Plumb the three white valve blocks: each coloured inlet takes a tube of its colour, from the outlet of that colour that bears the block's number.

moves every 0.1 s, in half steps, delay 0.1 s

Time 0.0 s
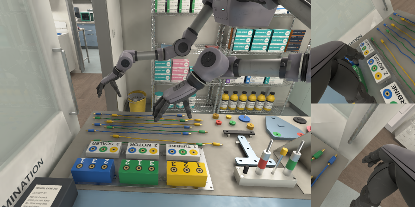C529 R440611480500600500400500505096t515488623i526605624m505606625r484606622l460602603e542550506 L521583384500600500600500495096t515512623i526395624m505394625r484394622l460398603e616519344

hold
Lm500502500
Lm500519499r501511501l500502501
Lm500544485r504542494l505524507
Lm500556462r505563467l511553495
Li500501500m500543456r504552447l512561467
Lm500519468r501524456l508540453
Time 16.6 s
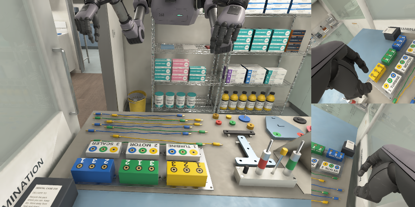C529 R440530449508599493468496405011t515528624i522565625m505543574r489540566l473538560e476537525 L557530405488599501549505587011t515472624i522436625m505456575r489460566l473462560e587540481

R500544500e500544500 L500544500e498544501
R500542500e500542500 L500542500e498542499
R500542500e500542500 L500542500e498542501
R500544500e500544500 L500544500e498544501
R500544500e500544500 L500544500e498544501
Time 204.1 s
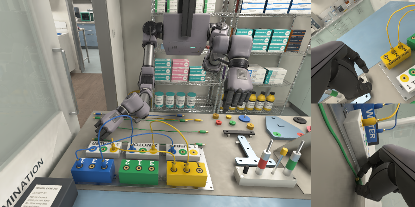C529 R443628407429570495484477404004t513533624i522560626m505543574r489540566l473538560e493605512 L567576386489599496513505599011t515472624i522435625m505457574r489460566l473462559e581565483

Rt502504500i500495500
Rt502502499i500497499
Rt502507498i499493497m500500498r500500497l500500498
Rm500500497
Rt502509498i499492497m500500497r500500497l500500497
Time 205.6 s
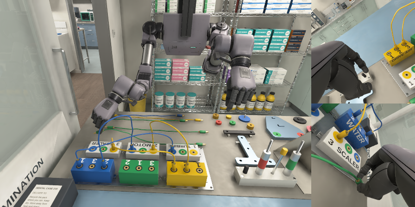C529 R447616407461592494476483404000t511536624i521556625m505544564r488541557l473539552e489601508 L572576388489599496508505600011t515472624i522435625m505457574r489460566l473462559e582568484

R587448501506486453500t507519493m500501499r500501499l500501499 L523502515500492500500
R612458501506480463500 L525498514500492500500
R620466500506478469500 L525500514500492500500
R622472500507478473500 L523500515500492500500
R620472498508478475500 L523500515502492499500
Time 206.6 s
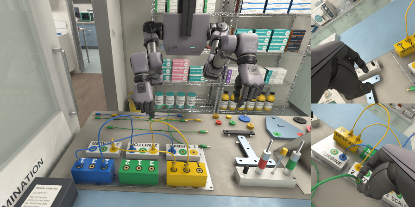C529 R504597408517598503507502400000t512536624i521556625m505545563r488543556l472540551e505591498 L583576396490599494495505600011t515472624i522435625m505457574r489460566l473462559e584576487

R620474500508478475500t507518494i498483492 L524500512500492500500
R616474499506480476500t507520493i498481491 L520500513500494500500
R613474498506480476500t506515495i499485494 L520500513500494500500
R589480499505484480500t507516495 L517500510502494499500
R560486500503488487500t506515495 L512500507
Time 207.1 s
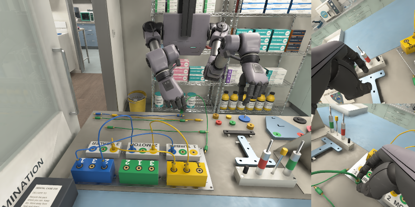C529 R535590409536592514526505404000t513536624i521556625m505545563r488543556l472540551e517584495 L589576399490599494489505599011t515472624i522435625m505457574r489460566l473462559e586580488

R529492500500494494500t506513496i499487495 L505500503500498500500
Rt504509497i499491496
L500500500
hold
hold
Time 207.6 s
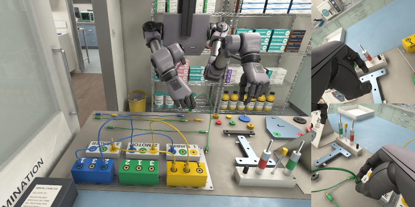C529 R541589409539591516530504405001t515535624i521557625m505545563r488543556l472540551e520582494 L590576400490599494487505599011t515472624i522435625m505457574r489460566l473462559e586580489

hold
B500499497
B498496486
B494491469
B490486451
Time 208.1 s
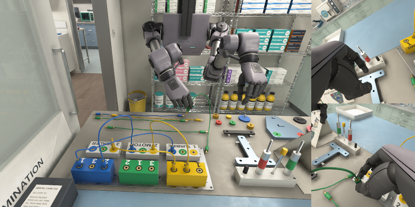C529 R537589409540590515528504404001t515535624i521557625m505545563r488543556l472540551e519582495 L586576399491599494489505599011t515472624i522435625m505457574r489460566l473462559e585580488

B488482439
B487480433
R502500499 B487480431
Rt502510497i499491497 B488482439
B490486451
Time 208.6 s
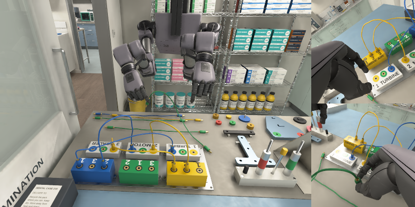C529 R492589425542591506506504400001t515535624i521557625m505545563r488543556l472540551e495582511 L538576404489599497512505599011t515472624i522435625m505457574r489460566l473462559e558580490

B493491467
B497496486
hold
hold
hold
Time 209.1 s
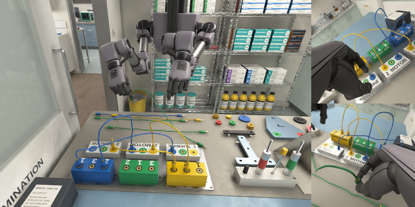C529 R478589432543590503498504400001t514535624i521557625m505545563r488543556l472540551e485582521 L522576408489599497519505598011t515472624i522435625m505457574r489460566l473462559e546580494

hold
hold
hold
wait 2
L512518497496502495500
L527538493493506489500
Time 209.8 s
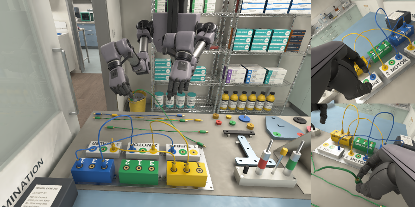C529 R478589432542591503498504400001t514535624i521557625m505545563r488543556l472540551e485582520 L522576408489599497520505598011t515472624i522435625m505457574r489460566l473462559e546580494

L543564490489510482500
L555578487485514477500
Rt501510497 L560590486482516474500
L562590485483514476500
L563594487483514476500
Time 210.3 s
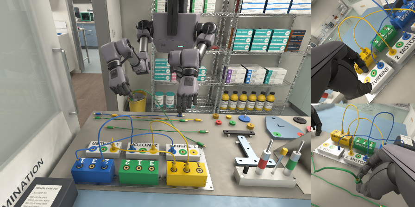C529 R478589432542591503498504400001t513535624i521557625m505545563r488543556l472540551e485582520 L535594405506599486531512594011t515472624i522435625m505457574r489460566l473462559e553591499

L563592487482514474500
L558588486483514476500
L555580487484514478500
L543562490487510483500
L529542494491506488500
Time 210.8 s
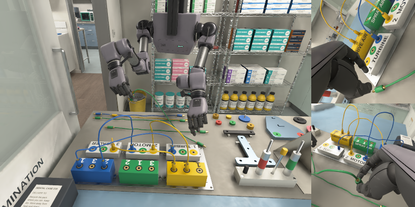C529 R478589432542591503498504400001t512535624i521557625m505545563r488543556l472540551e485582520 L551616401524592470546516587011t515472624i522435625m505457574r489460566l473462559e565604507

L514520496
L503506497499502498500
hold
L500498500500500500500
Rt504509498 L500500500
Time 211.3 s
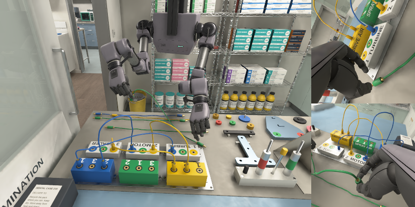C529 R478589432542591503498504400001t512535624i521557625m505545563r488543556l472540551e485582520 L554620400527591467548517586011t515472624i522435625m505457574r489460566l473462559e568607509

L499504502495500495500
L499508502491500490500
L497516505488500485500
L497518503482500480500
L497522503480502479500
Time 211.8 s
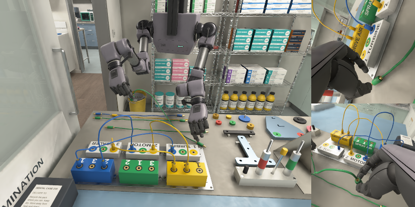C529 R478589432542591503498504400001t513535624i521557625m505545563r488543556l472540551e485582520 L554622400534586461549519585011t515472624i522435625m505457574r489460566l473462559e567608512

L497526505480502479500
L499528502482500480500
L497528503487500483500
L496524501491500490500
L498516501495500495500
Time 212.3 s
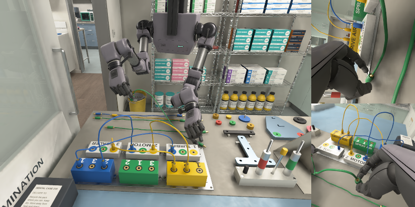C529 R478589432542591503498504400001t513535624i521557625m505545563r488543556l472540551e485582520 L553628401547572449554522581011t515472624i522435625m505457574r489460566l473462559e565611519

L500508500
Lt502500501
hold
Lt503501501
Lt503499500i500501500
Lt503496500i500504500
L502504499t502495500
Li499504500
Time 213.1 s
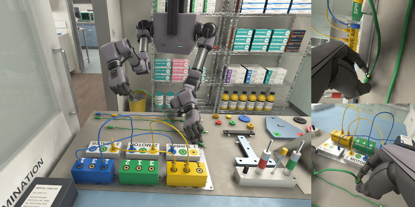C529 R478589432542591503498504400001t513535624i521557625m505545563r488543556l472540551e485582520 L553628401548570448554523581009t513470624i522436625m505457574r489460566l473462559e565612521

Lt502496500i500504500
Lt502496500i500504500
L502502499t502496500i500504500
Lt502499500i500501500
Lt502496499i499504499m500500499r500500499l500500499
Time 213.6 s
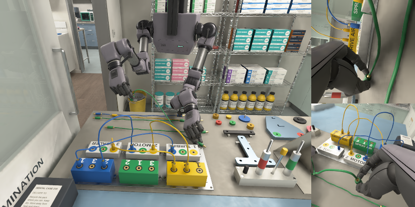C529 R478589432542591503498504400001t513535624i521557625m505545563r488543556l472540551e485582520 L553628401548571448554523581002t513466624i521442626m505457574r489460566l473462559e565612520

Lt502493498i499507497m500500497r500500497l500500497
hold
Lt502492498i499508497m500500497r500500497
Lm500500497r500500497l500500498
Lm500500497l500500498
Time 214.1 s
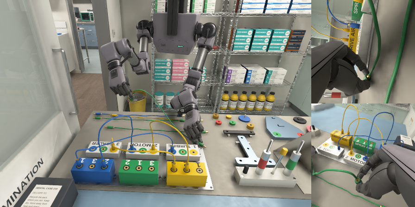C529 R478589432542591503498504400001t513535624i521557625m505545563r488543556l472540551e485582520 L553628401548571448554523581000t513465624i521443625m505457571r489460563l473462557e565612520

Lm500500497r500500497l500500498
L500500500t503491497i500509497m500500497r500499497l500499498
R500498500t502509497i499492497 L502490499505500505500t503486496i499513495m500500497l500499498
R498496499500502500500 L500476500511500511500t503487496r500499498l500499498
R493492498500504500500i499493498 L498454501521500523500t502492498i499509497m500499498r500499498l500499498
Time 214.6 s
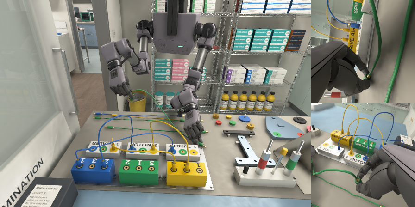C529 R478589432542591503498504400001t513535624i521557625m505545563r488543556l472540551e485582520 L553628401547572449553522582000t513464624i521443625m505457566r488459559l473462554e565612520

R491490496500506500500t502508498 L493440504530500533500t503493498i500508497
R491488496500508500500m500500501r500500501 L491432505534498541500r500499499l500499499
R493488496500508500500 L486430504534494542500t503491498i499510497m500499499
R491488496500508500500t503507498l500500501 L480424501529486544500t503489497i499511496r500499499
R491488496500508500500 L470418498522476542500t503487496i499512495
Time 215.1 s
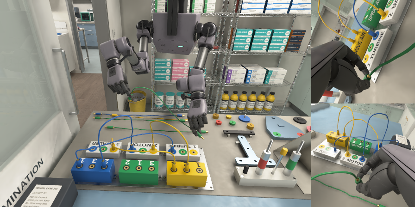C529 R476586432543590501493504400001t513536624i521558626m505545564r488543556l472540551e485581520 L551615402524592469546517587000t513465624i521443625m505456564r488458557l472460551e566606509

R489488497500508500500 L464420495514464538500t503489496i499510496m500500499
R491488496500506500500 L461422492509456533500t503490497i500509497l500499499
R489488497500506500500 L458424491504452528500t503493498i500506498
R489488497500508500500 L456424489501452527500m500500501l500500501
R491488498500508500500 L456424489501452527500t503492498i500509497l500501501
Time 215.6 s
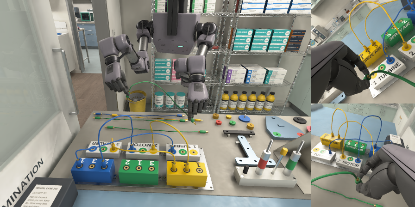C529 R473583431543590498487504401001t513535624i521558626m505545564r488543557l472540552e484580519 L541595401499599483511517598000t513464624i521443625m505455563r488457556l472459551e558595499

R491486498500508500500 L458424489504450528500t502490497i499510496
R491486496500506500500 L460426490503452526500t503488496i499512495m500500499l500500499
R491488496500506500500 L458426491501452527500t503487496i499513495
R491488496500508500500 L456426491501450527500t504485495i499514494
R491488496499508498500 L456426491501452527500t504484495
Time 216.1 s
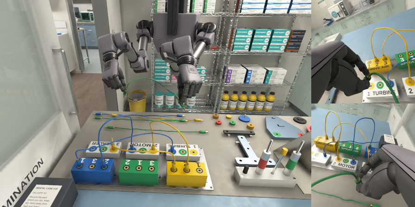C529 R471580430542590495480504402001t513535624i521558626m505545564r488543557l472540552e483578518 L529575399483597481465512593000t513464624i521443625m505455563r488457556l472460551e546580494

R491488496500508500500 L456426491502452529500i499515494
R491490496500508500500 L458428491502452529500
R493490498500506500500 L465440493502460522500
R493492498 L476456494502472516500
R496496499500502500500 L487478497500486508500
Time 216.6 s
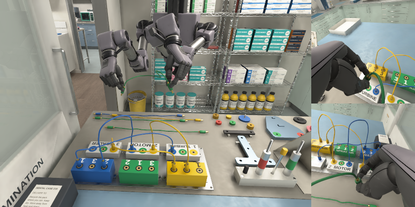C529 R469577429542590492474504404001t513535624i521558626m505545564r488543557l472540552e483577517 L519558396471592473431500573000t512464624i521443625m505455563r488457556l472460551e538561489

L496492499
Lt504490497i499510496
L500500500500500500500t504494498i499506498
Lm500500501l500500501
Lr500500501
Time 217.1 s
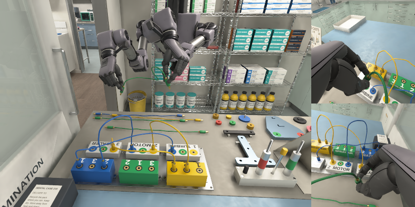C529 R468577429542590492473504404001t513535624i521558626m505545564r488543557l472540552e482577517 L516554396469590470425496566000t512464624i521443625m505455563r488457556l472460551e538557488

hold
hold
hold
R502500499
hold
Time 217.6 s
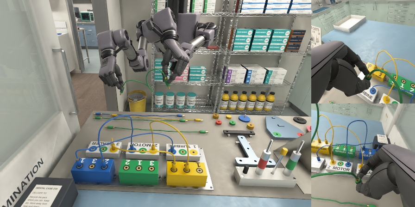C529 R468577429542590492473504404001t513535624i521558626m505545564r488543557l472540552e482577517 L516554396469590470425496566001t514465624i521443626m505455564r488457557l472460552e538557488

hold
hold
B501502499
B503509494
B506519486
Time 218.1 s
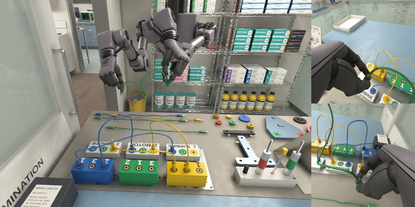C529 R468577429542590492473504404001t513535624i521558626m505545564r488543557l472540552e483577517 L516554396469590470425496566001t514465624i521443626m505455564r488457557l472460552e538557488

B511531476
B515542468
Lt501493498m500500501 B519551462
B521557457
B523562453
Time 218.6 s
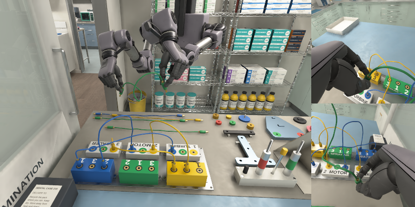C529 R468577424541590488464504407001t513535624i521558626m505545564r488543557l472540552e490577511 L513554387467590473431496572001t514465624i521443626m505455564r488457557l472460552e543557477

L498500501501500502500 B524566450
B525566450
B523562453
B522558456
B519551461
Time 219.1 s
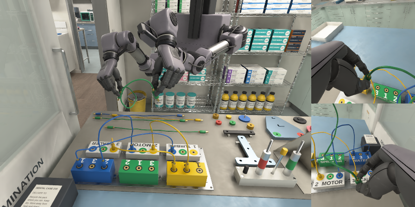C529 R467577415539590481449504414001t513535624i521558626m505545564r488543557l472540552e504577497 L505554370462590479444496583001t513465624i521443626m505455564r488457557l472460552e550557455

B516543467
B512533475
B507521484
B503509493
hold
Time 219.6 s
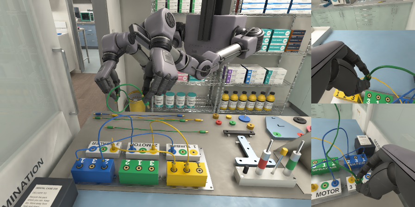C529 R466577409537590477440504420001t513535624i521558626m505545564r488543557l472540552e511577487 L499554361460590483454496588001t513465624i521443626m505455564r488457557l472460552e552557440

hold
hold
hold
hold
R492500494499502496500 L502516499499490504500
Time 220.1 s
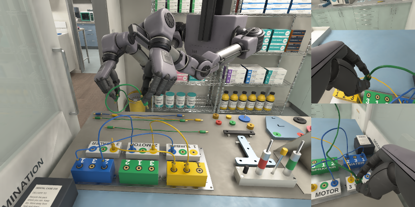C529 R466577409536590477440504420001t513535624i521558626m505545564r488543557l472540552e511577487 L498554361460590483454496589001t513465624i521443626m505455564r488457557l472460552e552557440

R483500484496506493500t502509498i499491497 L505534496496480507500t502492498i499509497
R473502476493510489500t502509497i499490496l500500499 L507556496493468512500m500500499
R467502470492512488500m500500499r500500499 L511570493490460517500t502491498r500500499l500500499
R463502464492512486500t502510497i499489496 L511582493491454519500
R461502465489514484500t503513496i499488496 L510580491491454519500m500500499
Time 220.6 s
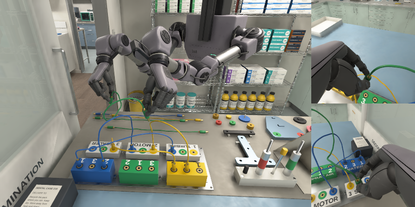C529 R460577403542586471435506424001t513535624i521557625m505545563r488543556l472540551e507574487 L500566359457585469434494575001t513465624i521443626m505455564r488457556l472460551e553565443

R461502463489514484500t504515495i499486495 L510580491489452520500
R463502464490514486500t504516494i499484493 L511580493490452517500
R463502462490514486500t505518494i499482492 L509590494490452517500t503490497i499510496
R463502464490514486500t505520493i499481491 L508590492490458517500
R466500468490512486500 L507594494493470512500
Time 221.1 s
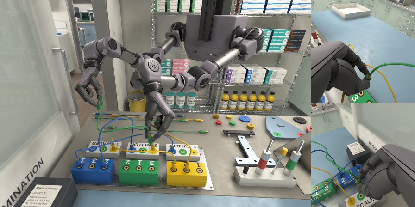C529 R451577393549577459428510432000t512536624i521556626m505545563r488543556l472540551e499564486 L503587356463574444411487543000t513465624i521443625m505455563r488457556l472460551e554572446

R472502472492512488500 L503586497496482507500
R480502479494508493500 L502562499
R486502487496506495500 L502540499501498502500
Rt507517494i499484493 L500518500
R498498499t506511497i499490496
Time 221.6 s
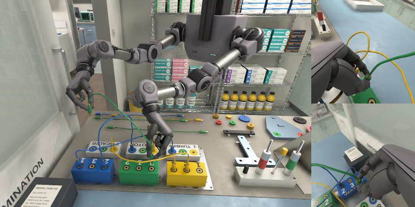C529 R445577388552570452424513436000t511536624i521556625m505545563r488543556l472540551e495553486 L504604355466571438407484533000t513465624i521443625m505455563r488457556l472460551e556575446

Rt506509498i499492497
hold
hold
Rt503510497 L498506499
L498510499
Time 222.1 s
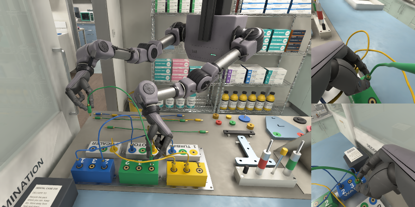C529 R445577387552570451424513437001t514535625i521557626m505545563r488543556l472540551e495552486 L504604356466571438407483533000t513465624i521443625m505455563r488457556l472460551e556575446

L499514498
L500514500
L500516500
L498512501
L500510500
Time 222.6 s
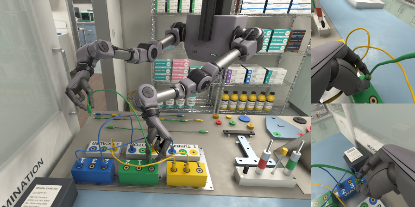C529 R445577387552570451424513437001t514535624i521557626m505545563r488543556l472540551e495552486 L503607355466571438407484533000t513465624i521443625m505455563r488457556l472460551e556575446

L500506500
hold
L500502500
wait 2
L500504500
L500506500
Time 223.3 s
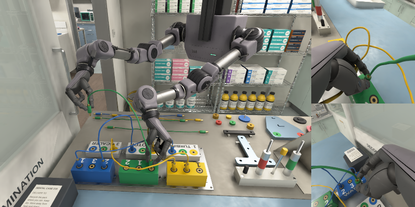C529 R445577387552570451424513437001t514535624i521557626m505545563r488543556l472540551e495552486 L503608355466571438407483533000t513465624i521443625m505455563r488457556l472460551e556575446

L500506500t503489497
Lt503487496i499512496
Lt503485495i499514494
Lt503483494i498516493
L502506501t504478492i498520491
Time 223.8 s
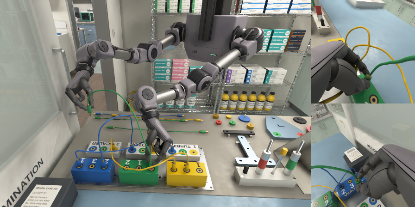C529 R445577387552570451424513437001t514535624i521557626m505545563r488543556l472540551e495552486 L503609355466570438407483533000t513465624i521443625m505455563r488457556l472460551e556575446

L502508501t505475490i498524489
L504512501t505474489i498524488
L504516501
L504520501
L505522503
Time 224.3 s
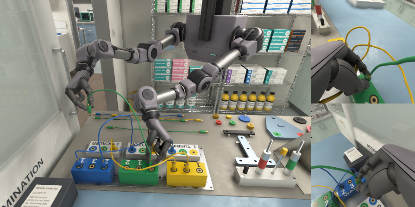C529 R445577387552570451424513437001t514535624i521557626m505545563r488543556l472540551e495552486 L503609355465570438407483533000t512464624i521445625m505455563r488457556l472460551e557576446

L504520501
L505524503
L507526502
hold
hold
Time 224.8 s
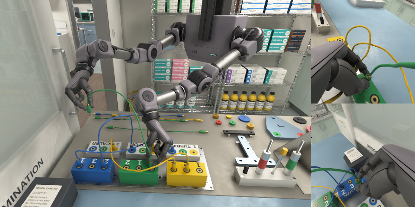C529 R445577387552570451424513437001t514535624i521557626m505545563r488543556l472540551e495552486 L503611355465570437407483533000t512464624i521445625m505455563r488457556l472460551e557577446

hold
L504516501
L502506501t505478492i498519491m500500501r500500501l500500501
L500498500501500498500t504491497i500506497m500501505r500501505l500501504
L498488499t503504500i500494500m500501509r500502508l501503506
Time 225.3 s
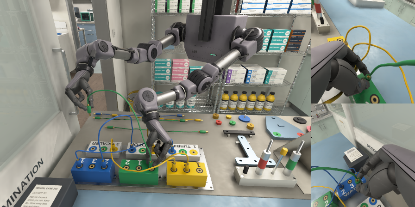C529 R445577387552570451424513437001t514535624i521557626m505545563r488543556l472540551e495552486 L503610355465570438407483533000t512464624i521445625m505455563r488457556l472460551e557576446

L498478499499500496500t503507500i501492500m500499508r500501507l500501505
L495472497t503508500i501492500m500500506r500501505l500501505
L496482499m500500504r500501503
Lt500502500i500498500
R500502500 Lt500499500
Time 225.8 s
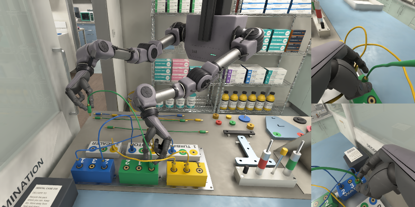C529 R445577387552570451424513437001t514535624i521557626m505545563r488543556l472540551e495552486 L502606355467571438407485533011t515472624i522435625m505456573r489459565l473462559e556573445

Li500501500
hold
hold
L502500499t499501500i500499500
L503500497t500498500i500503500
Rt502510496i500492497 L503502497t500497500
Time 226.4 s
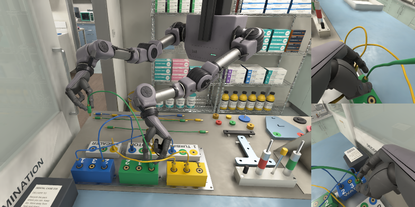C529 R445577387552570451424513437001t514535624i521557626m505545563r488543556l472540551e495552486 L503606355467571438407485533010t515471624i522436625m505456575r489460566l473462559e556574445

hold
L500504500t500497500i500504500
L500506500t500497500
L501508502i500504500
L503512503t500497500i500504500
